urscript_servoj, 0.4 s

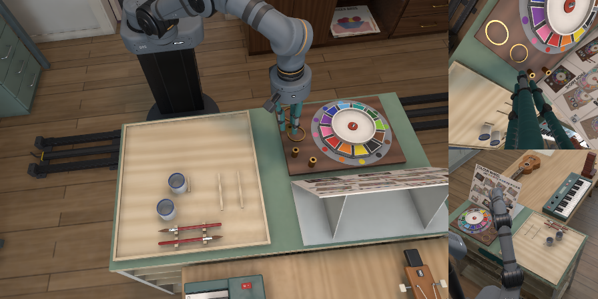R joints -25 -20 48 56 -25 81 -154, 568 429 120, 12 8 -99, 5 99 9, 26. Torso joints 688. Base. Camera 1062 241 880, -50 -1 -87, 9 99 -7
servoj([-0.4422, -0.3539, 0.8334, 0.9706, -0.4327, 1.4101, -2.6806])
rq_move(203)
set_torso([0.688])
set_base([0.000, 0.000, 0.0000])

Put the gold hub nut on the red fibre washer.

servoj([-0.5124, -0.3461, 0.8800, 0.8795, -0.4457, 1.4560, -2.7419])
rq_move(255)
